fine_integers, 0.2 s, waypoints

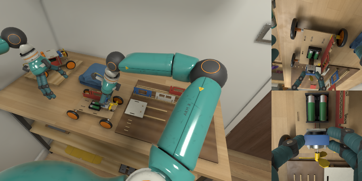R 484 -54 110, 5 30 -95, 97 -23 -2, 32, tips 0 -25 145, 12 24 146, -12 24 146. L 519 159 164, -3 -34 -94, 100 -9 1, 120, tips 0 69 145, 12 -68 146, -12 -68 146. Base. Camera 40 -194 621, 71 -1 -71, 2 -100 3
48439,-5401,10988,-22857,-18077,-3451,3202,0,-2532,14499,1152,2359,14611,-1151,2401,14638,51858,15891,16384,21253,19376,-3721,11979,0,6906,14516,1151,-6810,14650,-1151,-6757,14647,0,0,0

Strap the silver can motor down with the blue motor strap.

48333,-5639,10941,-22831,-18071,-3576,1704,0,-1620,14199,1152,1656,14487,-1151,1556,14434,51876,15884,16382,21252,19375,-3720,11940,0,6896,14522,1152,-6816,14614,-1152,-6804,14622,2,-14,-1
